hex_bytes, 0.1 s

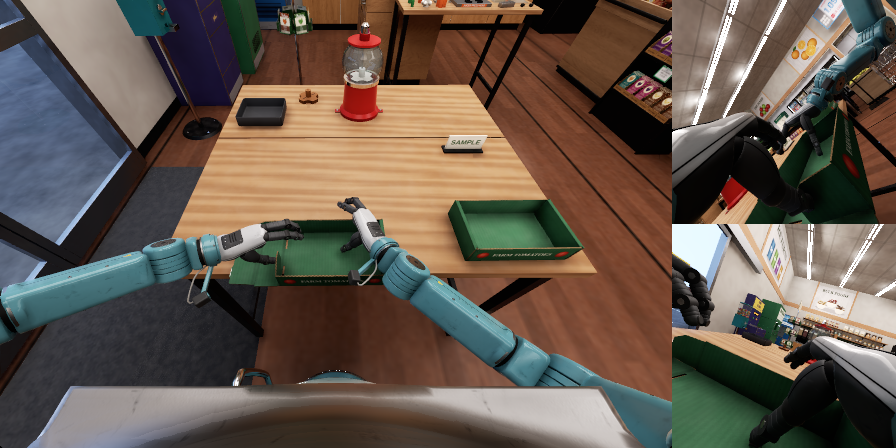R 20 516 369, -49 74 46, -3 -54 84, 96, tips 16 -11 123, 21 106 124, 4 107 125. L -118 487 290, 61 74 27, -68 67 -30, 80, tips 16 1 124, 21 -94 126, 4 -94 125. Base. Head 0 54. Camera 1423, 0 81 59, 100 0 0

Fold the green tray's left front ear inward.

80080080080080080000080080080080080080080080080086779E86080287E8902B9800800800800800800800800800800800800800800
